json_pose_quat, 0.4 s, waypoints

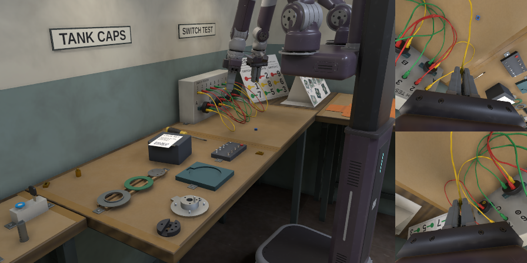R 448 -167 179, 15 -9 -98, 45 89 -1, 9. L 399 117 192, 11 12 -99, -71 70 0, 9. Base. Camera -432 1250 468, 63 -70 -32, -75 -66 -2
{"right": {"position": [0.448, -0.167, 0.179], "rotation": [0.084, 0.233, 0.969, -0.025], "gripper": 0.009}, "left": {"position": [0.399, 0.117, 0.192], "rotation": [0.077, -0.386, 0.919, 0.034], "gripper": 0.009}, "base": [0.000, 0.000, 0.000]}

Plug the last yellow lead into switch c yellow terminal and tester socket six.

{"right": {"position": [0.505, -0.090, 0.163], "rotation": [0.083, 0.050, 0.988, -0.121], "gripper": 0.000}, "left": {"position": [0.460, 0.142, 0.195], "rotation": [0.083, -0.223, 0.971, 0.019], "gripper": 0.000}}
